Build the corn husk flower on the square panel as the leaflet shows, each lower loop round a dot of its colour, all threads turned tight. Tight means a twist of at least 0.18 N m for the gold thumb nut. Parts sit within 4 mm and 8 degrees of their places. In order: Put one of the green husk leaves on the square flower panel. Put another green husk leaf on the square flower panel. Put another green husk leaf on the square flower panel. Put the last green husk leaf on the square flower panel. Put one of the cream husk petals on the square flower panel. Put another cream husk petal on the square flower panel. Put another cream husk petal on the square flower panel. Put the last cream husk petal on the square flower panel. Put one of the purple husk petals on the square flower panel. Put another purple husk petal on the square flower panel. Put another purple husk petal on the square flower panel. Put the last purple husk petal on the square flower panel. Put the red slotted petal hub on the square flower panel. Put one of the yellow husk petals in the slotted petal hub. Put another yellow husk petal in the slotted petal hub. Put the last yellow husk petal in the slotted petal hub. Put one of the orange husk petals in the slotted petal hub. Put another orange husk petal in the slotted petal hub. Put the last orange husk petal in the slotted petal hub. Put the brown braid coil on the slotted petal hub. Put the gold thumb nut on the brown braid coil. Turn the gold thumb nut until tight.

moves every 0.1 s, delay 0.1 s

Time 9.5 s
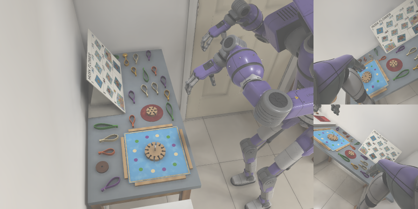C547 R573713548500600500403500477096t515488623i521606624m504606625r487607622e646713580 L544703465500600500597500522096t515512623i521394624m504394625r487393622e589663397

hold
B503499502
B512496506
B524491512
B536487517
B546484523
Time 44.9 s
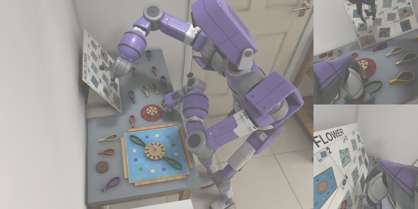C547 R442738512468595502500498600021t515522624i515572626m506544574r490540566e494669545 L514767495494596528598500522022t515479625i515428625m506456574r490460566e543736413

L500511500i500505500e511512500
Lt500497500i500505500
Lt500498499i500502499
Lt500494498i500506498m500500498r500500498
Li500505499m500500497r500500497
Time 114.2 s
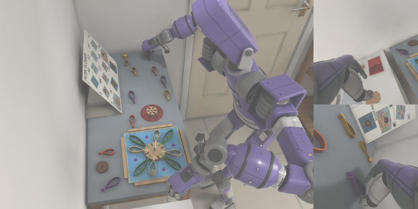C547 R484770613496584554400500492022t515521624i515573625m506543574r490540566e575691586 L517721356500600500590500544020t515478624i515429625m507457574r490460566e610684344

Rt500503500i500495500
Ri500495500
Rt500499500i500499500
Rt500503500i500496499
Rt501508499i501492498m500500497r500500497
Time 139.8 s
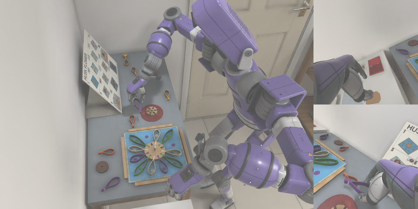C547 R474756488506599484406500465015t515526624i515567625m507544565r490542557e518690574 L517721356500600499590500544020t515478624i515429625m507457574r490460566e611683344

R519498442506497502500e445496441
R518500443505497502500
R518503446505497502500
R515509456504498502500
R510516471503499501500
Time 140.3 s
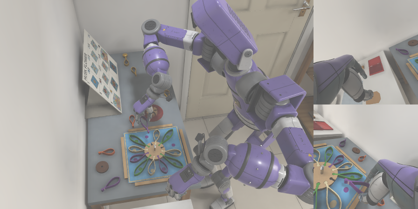C547 R483755457502600495408500460015t515526624i515567625m507545563r489543556e491690543 L517721356500600499590500544020t515478624i515429625m507457574r490460566e610684344

R505515486
R502508496
hold
hold
hold
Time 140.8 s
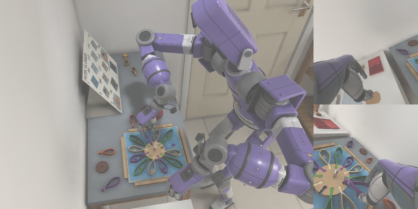C547 R486761449501600497409500459015t515526624i515567625m507545563r489543556e487693531 L517721356500600499590500544020t515478624i515429625m507457574r490460566e610684344

R500505500
R500509500
R500508499499500500500
R500504498498500499500
R500505500494500497500
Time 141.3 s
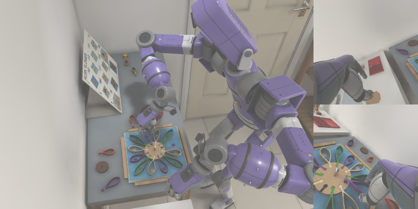C547 R486764449501600496409500459015t515526624i515567625m507545563r489543556e487695531 L517721356500600500590500544020t515478624i515429625m507457574r490460566e611684344

R499507503490500496500e507503520
R498509505489500495500
R498509504490500495500
R499510503492500496500
R499510502494500498500
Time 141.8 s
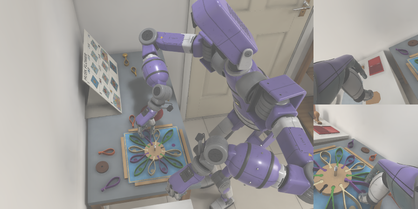C547 R486768450509598480409500459015t515526624i515567625m507545563r489543556e490697540 L517721356500600500590500544020t515478624i515429625m507457574r490460566e611684344

R499509501496500499500
R500506500
R500503500
hold
hold
Rt500504499i500496499 L492503509499505500500t500502500i500498500
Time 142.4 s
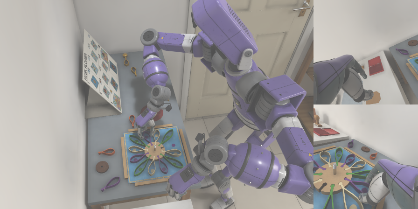C547 R486771450511596475409500459015t515526624i515567625m507545563r489543556e492700543 L517721356500600499590500544020t515478624i515429625m507457574r490460566e611684344

R500501500t499500500i500499500 L483505519498510499500
R500498500t500499500i500501500 L473509530496515498500t500502500
R500493500t500498500i500502500 L466513537495520499500
R500487500t500498500i500502500 L460518539495524499500
R499483500t500497500i500503500 L458522536494526500500
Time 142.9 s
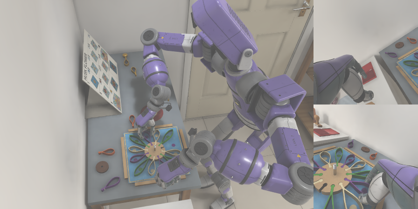C547 R486770450511596475409500459017t515524624i515568625m507545563r489543556e492699543 L508724366501600495596500527023t515480624i515427625m507456574r490460566e598685344

R496480502502500500500 L458528530494528500500
R492476506503500501500i500502500m500499505r500499504 L457531524494529501500e462510510
R482471512506499503500m500498507r500499505 L456533521494529502500
R472467518510499505500i500501500m500498508r501499505 L456534518495529503500
R466466522512499505500m499500506r501499505 L454535514495528503500
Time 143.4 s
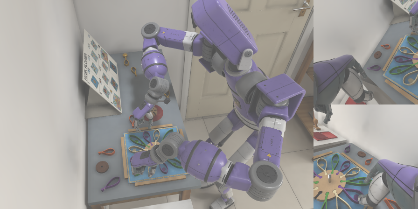C547 R482757453509598480409500459021t515521624i515572625m507543567r489542559e493692546 L483739383495598483596500471023t515480624i515427625m507456574r490460566e574690350

R466470522512499505500m499501504r500499505e504475506 L452534510495527504500
R472478518510499505500r500499504e503482503 L453533508495526504500
R481485512507499503500 L457532506496524504500
R490492506504499502500m500500501 L469527506498517504500
L483522505499510503500
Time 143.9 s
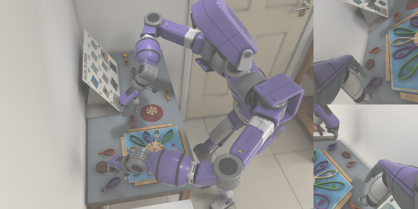C547 R466743464500600499410500457022t515521624i515573625m506543573r490540566e495682550 L457758390481596481570499428023t515480624i515427625m507456574r490460566e553701364

L492513502499505502500
hold
R500500500
hold
L500502500
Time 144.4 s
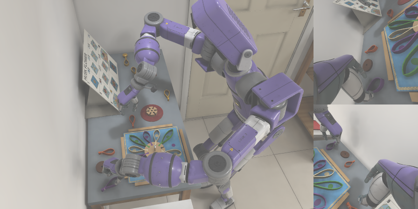C547 R465743464499600500410500457022t515521624i515573625m506543574r490540566e495682550 L453763391477596482563500422023t515480624i515427625m507456574r490460566e548706369

L500509501
L500516502t500497500i500502500
L500519501t500495500i500504500e498506506
L500517500
L500510500t500496500i500504500
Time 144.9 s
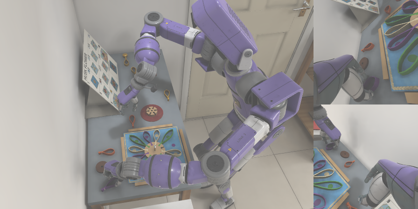C547 R465743464499600500410499457022t515521624i515573625m506543574r490540566e495681550 L452770392477596482563500422019t515477624i515429625m507456574r490460566e548708371

Lt500496500i500504500
hold
Lt500498500i500502500
Lt501494499i501506499m500500498r500500498
Lt501493498i501508498m500500497r500500497
L500498500t501491498i501509498m500500497
L500488500i501509498m500500497r500500497
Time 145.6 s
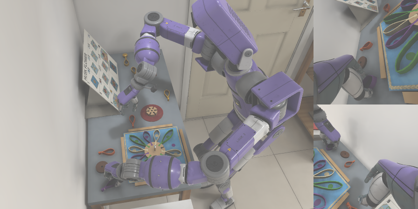C547 R465743464499600500410500457022t515521624i515573625m506543574r490540566e495681550 L453772392477596482563500422014t515474624i515432625m507456572r490460563e548709371

L502475502m500500497r500500497
L509466506501501499500m500500497
L518464513501502498500m500500497r500500497
L532471523502504497500e518482479
L543480531503505496500m500500497r500499497e522485478
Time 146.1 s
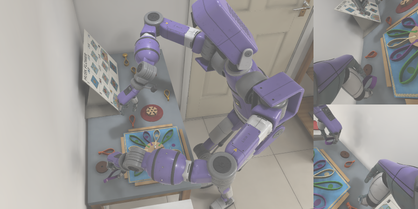C547 R465743464499600500410500457022t515521624i515573625m506543574r490540566e495681550 L457759395478596483562500421014t515474624i515433625m507456568r490460560e551703366

L548482534504505495500e523487480
L548479534503505496500e520488484
L548476535502506496500m500499498r500499499e518487487
L547476535502506496500e514486490
L548484536503506495500e512491492
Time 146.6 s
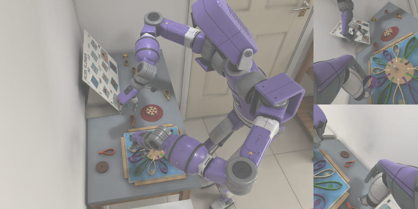C547 R465743464499600500410500457022t515521624i515573625m506543574r490540566e495681550 L484745414482598489553500415014t515474624i515433625m507456564r490458557e563695356

L550495537504506494500r500499499e509497495
L547509535504505493500
L545522533504505492500
L536531527504505493500
L526533520503504495500
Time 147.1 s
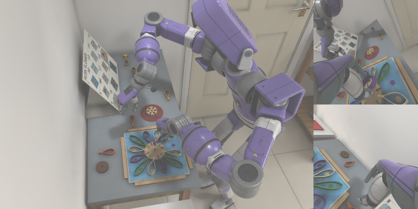C547 R465743464499600500410500457022t515521624i515573625m506543574r490540566e495681550 L510749433492600496545500410015t515474624i515433625m507455563r490457556e567695353

L517530513502502497500
L510526507e500512502
L504515503
hold
hold
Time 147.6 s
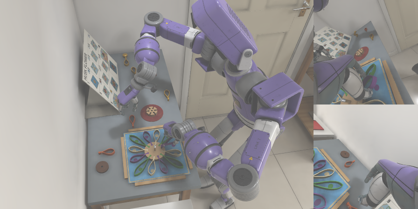C547 R465743464500600500410500457022t515521624i515573625m506543574r490540566e495681550 L516761438496600499542500409015t515474624i515433625m507455563r490457556e567703355

hold
L499502500501502500500
L498504500
L499505500500502500500
L500505500
L499504499
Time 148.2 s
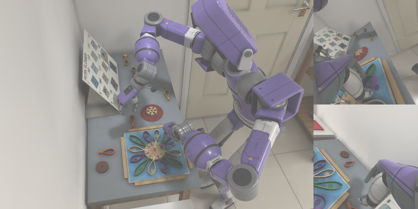C547 R465743464499600500410500457022t515521624i515573625m506543574r490540566e495681550 L516762438496600500540501408015t515474624i515433625m507455563r490457556e567704355

L498504499499500502500
L501505500497500506500
L503508501496500509500
L504509502496500511500
L503510502495500511500
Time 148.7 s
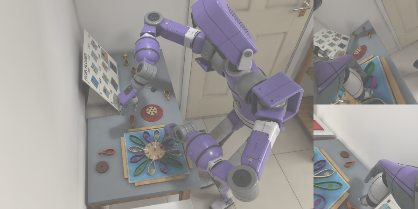C547 R465743464499600500410500457022t515521624i515573625m506543574r490540566e495681550 L516765438488599496540501408015t516474624i516433625m507455563r490457556e568706355

L502510501496500509500
L502509501497500506500
L501508501
L500506500
L500504500
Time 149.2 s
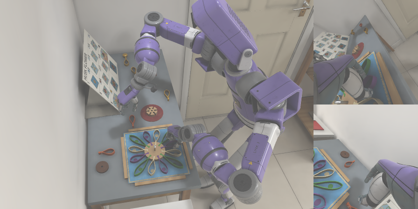C547 R465743464499600500410500457022t515521624i515573625m506543574r490540566e495681550 L517770438475596490540501408015t516474624i515433625m507455563r490457556e571712355

hold
hold
R492492503500505500500 Lt500493499i501506499
R482483506500510500500 L500501500t500498500i500502500
R471473509500515500500 L500498500t500501500i500499500
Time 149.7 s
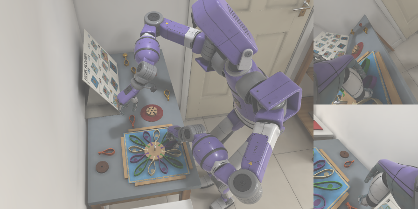C547 R464742465499600500409500459022t515521624i515573625m506543574r490540566e495681550 L517771438475596490540500408015t515474624i515432625m507455563r490457556e571712356

R463467512500520500500 L500494500t500502500i500499500
R459465514500523500500 L500488500t500502500i500498500
R459467514500524500500 L499483500t500499500i500501500
R467475511500519500500 L497482505t500502500i500498500
R477483508501513500500 L493483514501502498500t500508500i500492500m500501504r500501503
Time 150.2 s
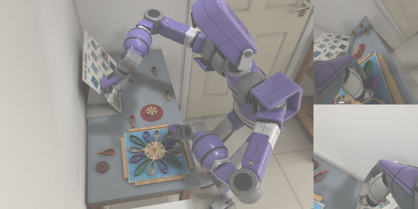C547 R445725472500600500400500495022t515521624i515573625m506543574r490540566e493675545 L517766438475596490540501408018t515476624i515430625m507455563r490457556e570710355

R488492505501507501500 L485487529502504496500t500514500i500486500m500501507r500502506e465491518
L477492542502506494500t500514500i500486500m500502507r500502508
L474495550502507493500m499500506r500502506
R500500500500500500500 L473496552503507492500t500505500m499500504r500501504
R500500500 L473498551503507492500m500499503r500500502
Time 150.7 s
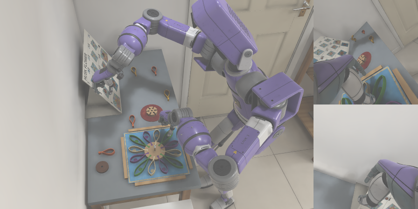C547 R438721474500600500400500508022t515521624i515573625m506543574r490540566e492673542 L508760456483598494532500405039t515490625i515415626m507457571r490460563e551707367

L473500552502507493500r500500502
L474502551502507493500m500500501e469501552
L476503548502506494500e476502551
L481506536502504496500
L488509522501503497500
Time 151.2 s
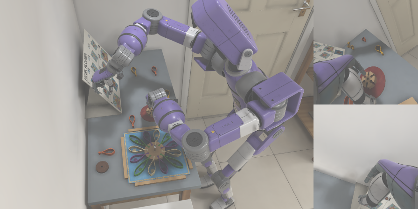C547 R438720474500600500400500508022t515521624i515573625m506543574r490540566e492673542 L494760484497600499519500402042t515492625i515414625m506457574r490460566e532707395

L494507510
L498503503
hold
hold
L499510500
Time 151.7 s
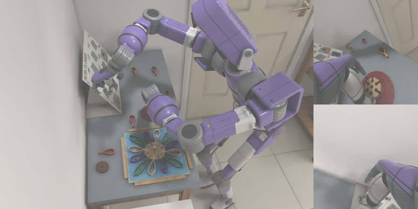C547 R438721474500600500400500508022t515521624i515573625m506543574r490540566e492673542 L491763490500600500517500401042t515492625i515414625m506457574r490460566e531709403

L499519501t500498500i500502500
L500520501t500496500i500505500
L500517501
L500511500t500496500i500505500
L500504500t500497500i500505500
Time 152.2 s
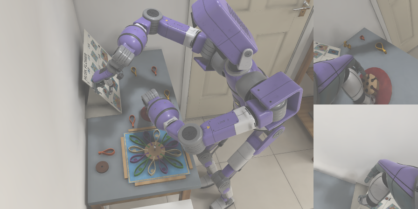C547 R438721474500600500400500508022t515521624i515573625m506543574r490540566e492673542 L491771490500600500517500401037t515490625i515418625m506457574r490460566e532714404

Lt500502500i500505500
Lt500501500i500501500
Lt500496500i500504500r500500499
Lt501490499i501508499m500500497r500500497
L500499499
L500490498t500491499i501510499m500500497r500500497
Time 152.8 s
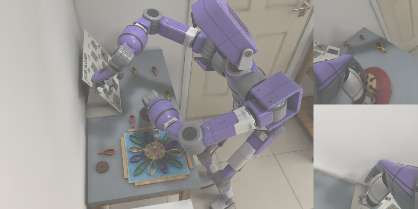C547 R438721474500600500400500508022t515521624i515573625m506543574r490540566e492673542 L491771490499600500517500401035t515489625i515421625m506457573r490460565e532714404

L500480494500498500500t500491499m500500497r500500497
L501475479500494500500m500500497
L503476462500491500500m500500497r500500497
L504480452500489500500m500500497r500500497
L504483448500487500500
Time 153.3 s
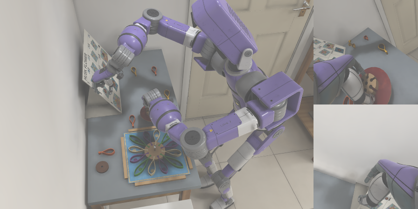C547 R438721474500600500400500508022t515521624i515573625m506543574r490540566e492673542 L491763484499600500523500403033t515488624i515422625m506457569r490460561e534710394

L504485445500486499500m500500497r500499498
L504486446500487499500
L504488445500487500500e530489460
L505490446500487500500m500499498r500499499
L504491446500487500500
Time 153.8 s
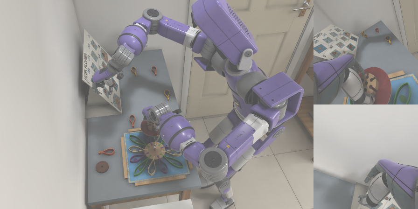C547 R438721474500600500400500508022t515521624i515573625m506543574r490540566e492673542 L494754452499600500548501412033t515488624i515422625m506456565r490459558e547705370

L504494451500488499500
L503503464499491499500m500499499r499499499
L501510476499494500500
L501509489
hold
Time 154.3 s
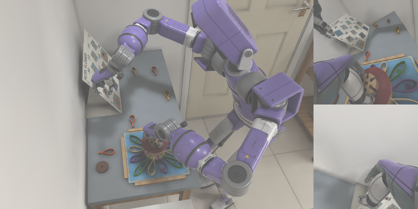C547 R438721474500600500400500508022t515521624i515573625m506543574r490540566e492673542 L495753430499600500564501423034t515488624i515422625m506455563r489457556e562703357

hold
hold
hold
L499502500502500499500
L498504500503501498500
L499505499
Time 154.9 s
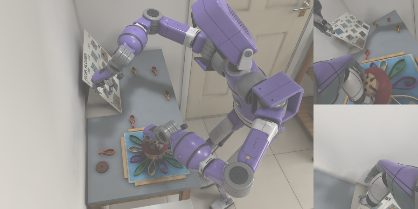C547 R438721474500600500400500508022t515521624i515573625m506543574r490540566e492673542 L495754429499600501564501423034t515488624i515422625m506455562r489457556e563704357

L500504500501500499500
L500504500
L500503500
hold
L500501500
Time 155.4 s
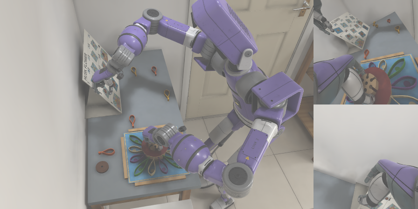C547 R438721474500600500400500508022t515521624i515573625m506543574r490540566e492673542 L495757429501600503564502423034t515488624i515422625m506455562r489457556e563706358

hold
hold
L500509499500500501500
L500518499e502505500
L501521499
L501518500
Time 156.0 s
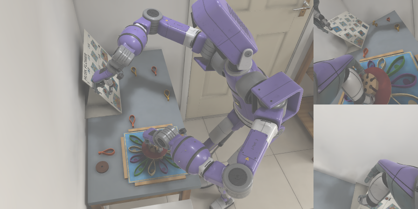C547 R438721474500600500400500508022t515521624i515573625m506543574r490540566e492673542 L495761429500600503564502423034t515488624i515422625m506455562r489457556e563707358

L501511500
L500505500
hold
L500500500
R500501501 Lt500493500i500507499
R503503510501499500500 Lt500498500i500502500
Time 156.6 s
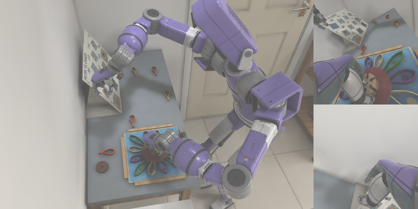C547 R438721474500600500400500508022t515521624i515573625m506543574r490540566e492673542 L495766429500600503564502423034t515488624i515422625m506455562r489457556e564709358

R506507522 L500499500t500501500i500499500
R510512536502498500500 L500495500t500502500i500499500
R513516546504497499500 L500489500t500502500i500498500
R514517552504497499500 L500482500t500502500i500498500
R515517553504497500500 L500476500t500504500i500496500
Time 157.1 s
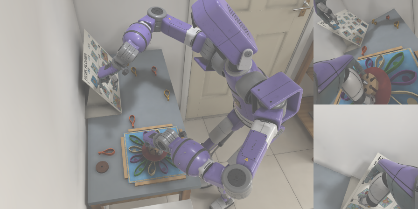C547 R442725489500600504400500505022t515521624i515573625m506543574r490540566e499677555 L495763429500600503564502423037t515490624i515420625m506455562r489457556e564708358

R514518554504497500500 L500473497500499500500t500502500i500496500m500501503r500501502
R513518555505497500500 L501473491500497500500m500501506r500501505
R512519555505496500500 L502473474500492500500t500499500
R510520555504496499500 L502472455500487500500m500500506r501501506e527481483
R507519554504497499500 L503474447500485500500m500500506r501501505e533481482
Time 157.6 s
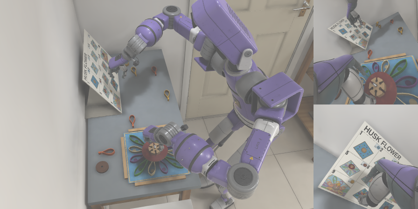C547 R450735518499599512400499498022t515521624i515573625m506543574r490540566e519687575 L496749423500600503568502427041t515492624i515415625m506456567r489458560e567702354

R505520555504497500500e539515518 L502475444499484500500m500501505r501501504e532483485
R503520555504497501500e537514514 L502476443499484499500e530486488
R501520555504497501500e532510510 L502476444499484499500r500500501e527486491
R499521555504497500500e526507507 L503477443499484500500m500500501
R498521555504497500500e521504505 L503478442499484500500
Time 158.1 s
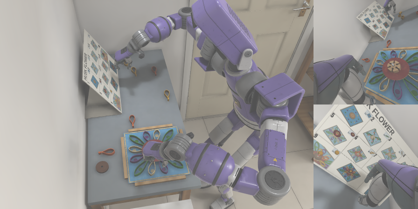C547 R452746548498598519400500492022t515521624i515573625m506543574r490540566e540693584 L497736393499600502587501450040t515492624i515415625m506457574r490460565e584693347

R497521555504497501500e518502504 L503480441499483499500
R496521554504497501500e511503502 L502481442499483499500
R496521554504497501500 L502482442499483500500
R497519549504498501500e501493501 L502484447499485500500
R499518539504498501500e497487501 L502487456499488499500
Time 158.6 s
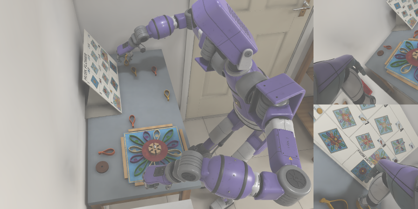C547 R451757578496597525401500486022t515521624i515573625m506543574r490540566e548695586 L498725362499600500598501479040t515492624i515415625m506457574r490459566e594688345

R500514525e495489501 L501491470499491500500
R500507512 L501496486
hold
L500500500
hold
